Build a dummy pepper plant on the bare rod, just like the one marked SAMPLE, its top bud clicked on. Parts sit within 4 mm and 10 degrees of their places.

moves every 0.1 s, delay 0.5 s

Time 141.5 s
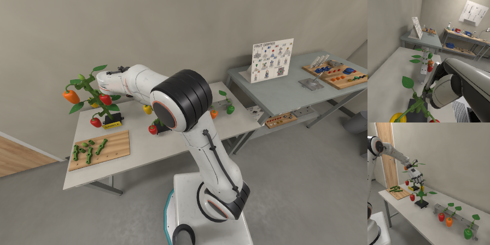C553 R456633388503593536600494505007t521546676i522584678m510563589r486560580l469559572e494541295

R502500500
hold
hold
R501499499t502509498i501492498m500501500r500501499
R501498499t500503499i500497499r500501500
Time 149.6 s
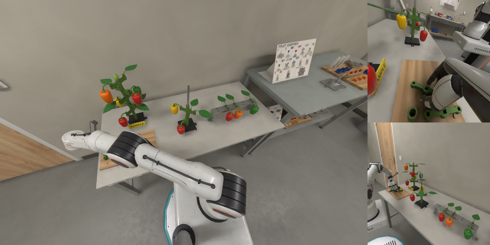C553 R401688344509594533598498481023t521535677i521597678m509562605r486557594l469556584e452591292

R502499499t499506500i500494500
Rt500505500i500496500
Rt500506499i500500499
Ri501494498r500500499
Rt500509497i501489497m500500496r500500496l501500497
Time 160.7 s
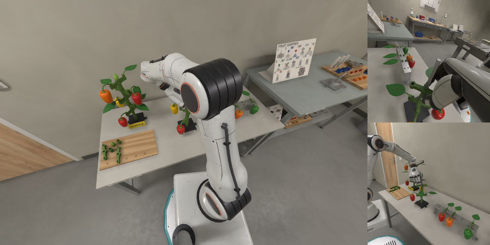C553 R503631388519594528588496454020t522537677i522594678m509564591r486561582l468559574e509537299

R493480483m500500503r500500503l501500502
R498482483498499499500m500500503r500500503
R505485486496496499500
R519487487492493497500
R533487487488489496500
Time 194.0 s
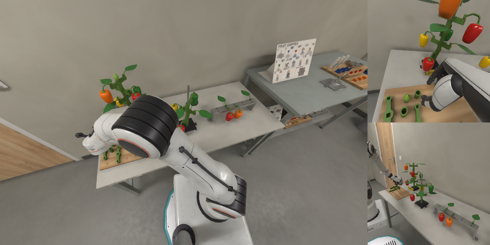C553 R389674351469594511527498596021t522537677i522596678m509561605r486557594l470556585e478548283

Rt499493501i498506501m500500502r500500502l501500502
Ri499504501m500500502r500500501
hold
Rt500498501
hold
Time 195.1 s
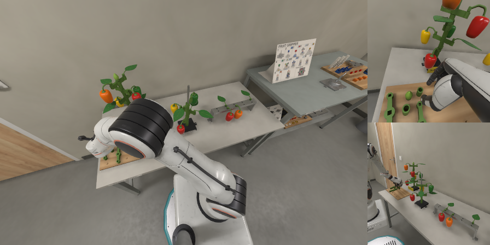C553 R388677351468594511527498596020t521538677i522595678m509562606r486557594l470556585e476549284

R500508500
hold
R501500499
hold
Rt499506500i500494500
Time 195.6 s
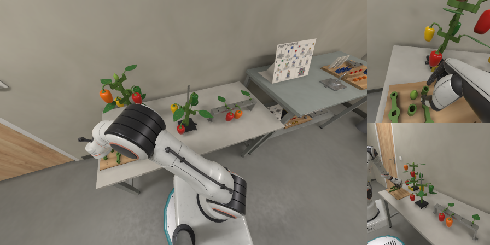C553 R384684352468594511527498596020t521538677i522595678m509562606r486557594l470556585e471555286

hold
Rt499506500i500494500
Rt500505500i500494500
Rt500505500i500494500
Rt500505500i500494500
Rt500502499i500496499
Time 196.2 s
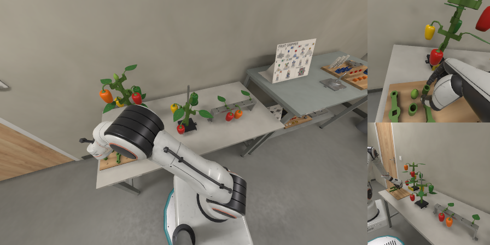C553 R384685352468594511527498596016t522541677i522593678m509562606r486557594l470556585e470555286

Rt501507497i502492497m500500497r500500498l500500498
Rt501511496i502488495m500499495r500500496l501500496
Rt501514496i502488496r500500496
R501497500m500500495r500500496l501501496
R501492500m500500495r500500496l501501496
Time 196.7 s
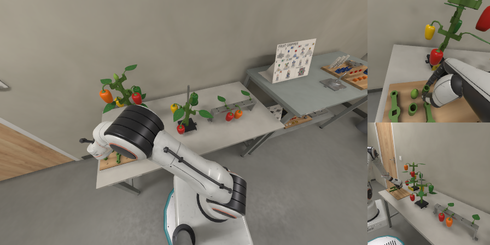C553 R384685352468594511527498596007t521546677i522587679m509562606r486557594l470556585e470555286

R501487500r500500496
R500483500m500500496r500501496l500501497
R500484500t502512497m500500496r500501496l500501497
R501487500
R501492500m500500496r500501496l500501497
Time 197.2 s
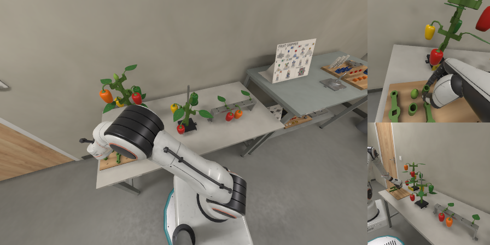C553 R384684352468594511527498596005t521547676i522585678m509562600r486557589l470556580e471555286

R501496499
Rm500501496r499501498l500501498
Rr499502498l500501499
hold
R503496500
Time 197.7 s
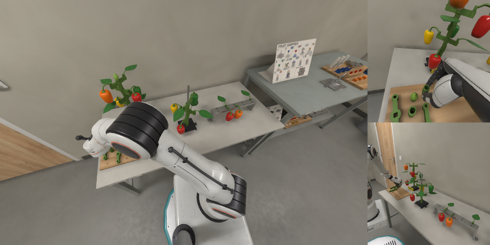C553 R384677352468594511527498596005t522547676i522585678m509562594r486558583l470558575e474551285

R506490501500501500500
R514482503500502499500
R523476505499504498500
R533471507499506498500
R542466509499507497500
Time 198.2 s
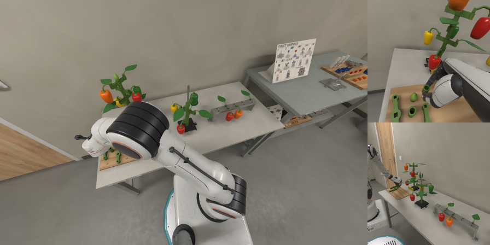C553 R384677352468594511527498596006t522547676i522585678m510563589r486560580l469559572e474551284

R547464510499508497500
R550463510499510498500
R551465510499511498500
R551466510499511498500
R551466512499512498500
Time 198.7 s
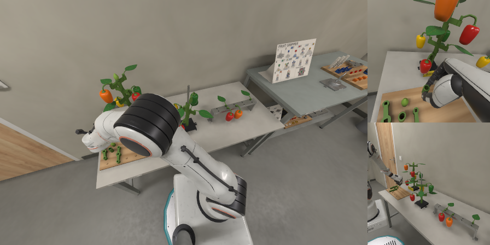C553 R396665354470595512533498594006t522547676i522585678m510563589r486560580l469559572e485542282

R551466512499513498500
R550466512499514498500
R550465513499514499500
R551464514500515500500
R550465514500515500500
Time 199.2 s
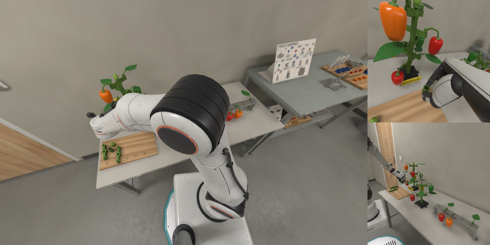C553 R423647360475596516550499587006t522547676i522585678m510563589r486560580l469559572e505531277

R549463515501515499500
R548463516501515499500
R547463516501515500500
R548462515502515500500
R548462514502515499500
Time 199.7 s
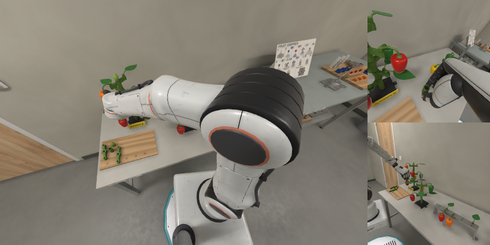C553 R450628367479596520570500571006t522547676i522585678m510563589r486560580l469559572e521527271

R549463514502515499500
R548464513502515499500
R544468511502514499500
R539472510502512499500
R533478508501510499500
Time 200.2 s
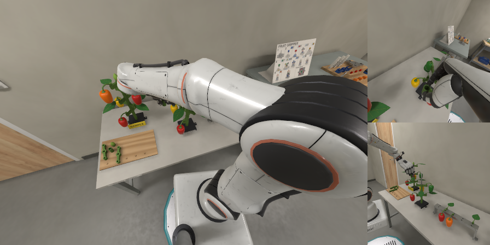C553 R475608375483595527586501551006t522547676i522585678m510563589r486560580l469559572e531526265

R526484507501508499500
R517491507501505499500
R510497505501503498500
hold
R502499501
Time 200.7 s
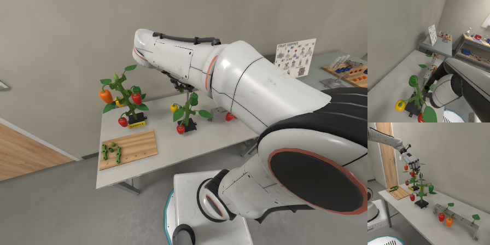C553 R499592381490594532596500529006t522547676i522585678m510563589r486560580l469559572e533526261

hold
hold
hold
R500499500
R500500502
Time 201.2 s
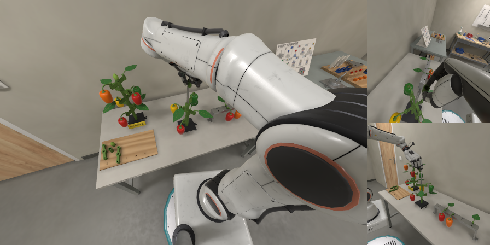C553 R505588383493594534597499523006t522547676i522585678m510563589r486560580l469559572e533526262

R500500503500500501500
R500500504
R499500505
R499501505
R499500504500500501500
R500499504
R500500504
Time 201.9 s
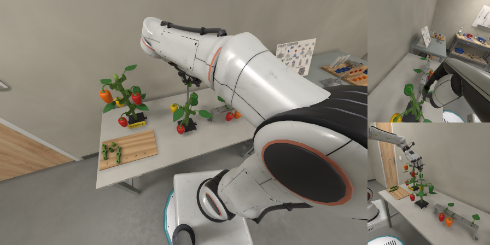C553 R505588384493594534597499522006t522547676i522585678m510563589r486560580l469559572e532526263

R500502503
R500504501
R501504500
R502505500500500501500
R502505500
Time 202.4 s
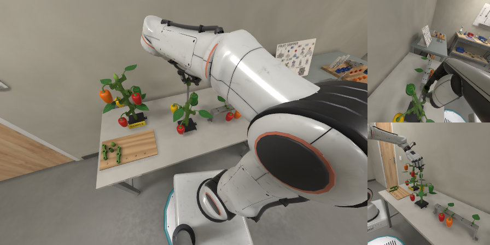C553 R504589387492594534597500522006t522547676i522585678m510563589r486560580l469559572e531526265

R501504499
R500502499
hold
hold
R501500500
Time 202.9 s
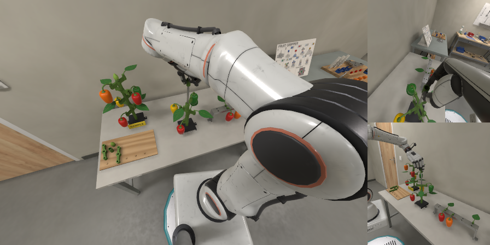C553 R504591388491594533597501522006t522547676i522585678m510563589r486560580l469559572e530526266

R501507499
R501517499
R501531499
R501540500
R501544499
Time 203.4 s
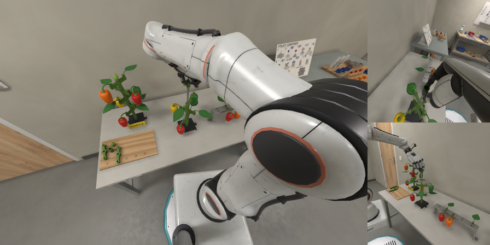C553 R504592388491594534597501522006t522547676i522585678m510563589r486560580l469559572e530526266

R501542499500500500500
R502537499
R502528499
R501518499
R501510499
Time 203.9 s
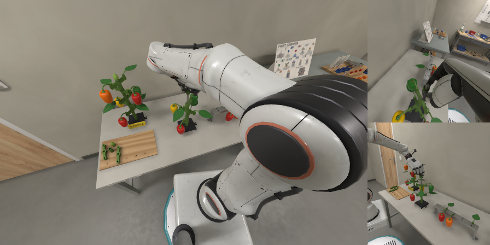C553 R504609388491594533597501522006t522547676i522585678m510563589r486560580l469559572e529526268

R501505499
hold
hold
Rt500509497i501491497m500501500r500501499
R501499500t500503499i500497499r500501500
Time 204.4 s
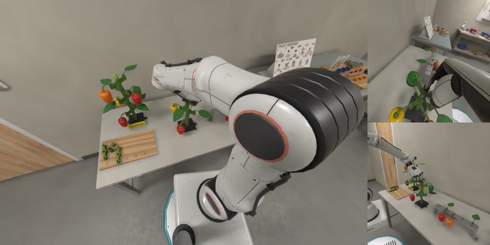C553 R504623388492594533597501522006t522547676i522585678m510563589r486560580l469559572e527526272

Rt500499500i500501500m500499500r500499500
Rt500499500i500501500m500499500r500499500
Rt500498500i500502500
Rt500498500i500502500
Rt500494500i499506500m500500502r500500502l500499502
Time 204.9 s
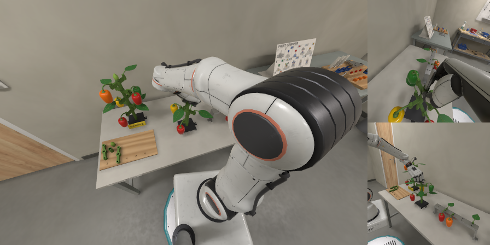C553 R504624388492594533597501522007t522546676i522586678m510564589r486560580l469559572e526526272

R501496497t500496500i499505500m500498504r500499502
R502490493t500491500i499509500m499499510r500498508l500499505
R503484488t500489500i500511500m499501507l500499505
R504480483m499500505l502497507
R502481481m500500503r500500503l501498506
R497485483500499499500m500500503r500500503l501498504
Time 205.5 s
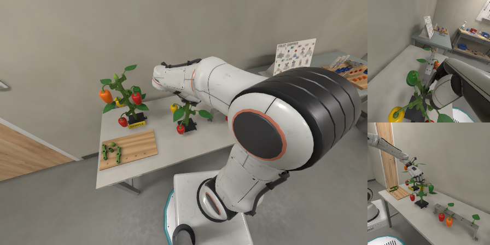C553 R504624388492594533597501522015t521541676i522592678m510562591r486559581l469559574e527526272

R486490484500498498500m500500503r500500503l500500503
R471494483500496497500m500500503r500500503
R458500481500496497500m500500503r500500503
R448506478499496496500m500500503
R442512478499497496500
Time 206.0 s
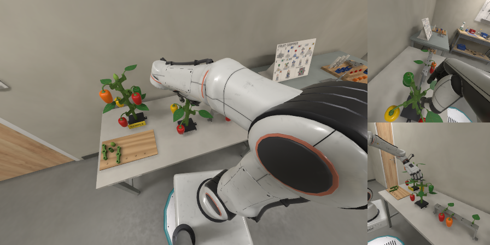C553 R504615380492594534597500523031t521530676i522603678m509562600r486557590l469556583e532526263

R439517478498498496500
R441521480498500497500
R443524480499501498500
R445527479499501499500
R446529479499500499500
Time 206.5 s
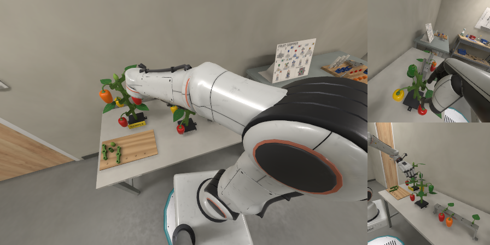C553 R481615369497594534596493529032t521530676i522603678m509561605r486557593l469556584e526526268

R446532478500500499500
R449533479500501500500
R449535478
R451536477500500502500
R453536477500500503500
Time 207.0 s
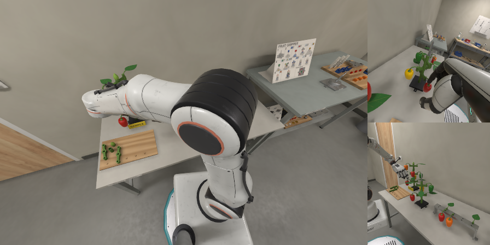C553 R451629358504594533595487527032t521530676i522603678m509561605r486557593l469556584e502533279

R454538476
R454539476500499504500
R455540475500499505500
R457538476500499506500t500505500i500495500
R459537477499498506500
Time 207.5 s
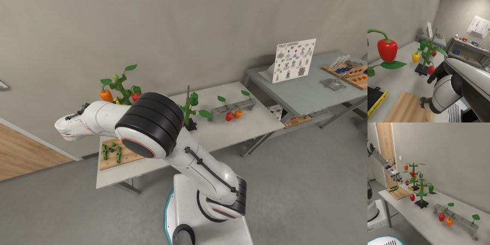C553 R422649346505594533596486524032t521530676i522603678m509561605r486557593l469556584e478547282

R464534479499497506500i500495500
R471527484499497506500l501500500
R478522487499497505500t500506499i500493499m500501498r500500498l501500498
R487516492499498504500t500499500i500499500m500501501r500500501l501500500
R493510496t500500501r500500501
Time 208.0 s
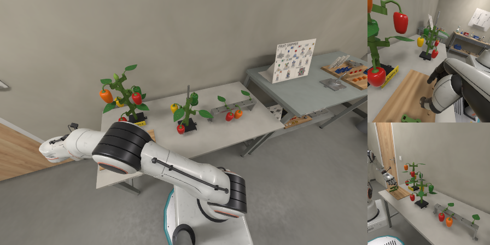C553 R400668334500594534597491524026t521533676i522600678m509561605r486557593l469556584e460566279

Ri499503500m500500502
hold
hold
Rt500500499
R501500500
